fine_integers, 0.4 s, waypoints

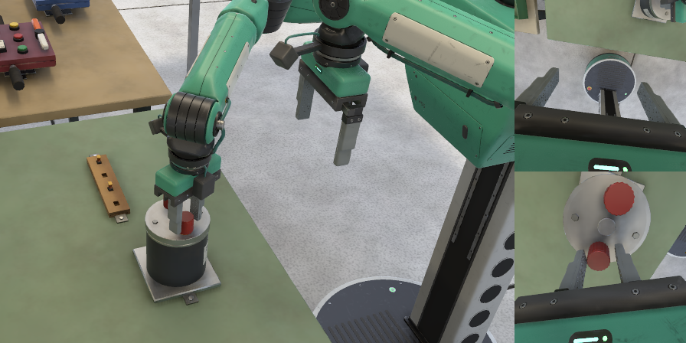R 711 66 155, 1 -1 -100, -88 -47 0, 40. L 560 205 400, 0 0 -100, 0 -100 0, 110. Camera 1003 870 914, -37 -71 -60, -91 39 10
71081,6585,15544,26883,-16159,275,3988,56010,20479,39993,31405,4,-16,11000

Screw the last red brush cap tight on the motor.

71052,6623,15512,30980,-4586,195,3988,56013,20515,39986,31405,-1,-17,11000
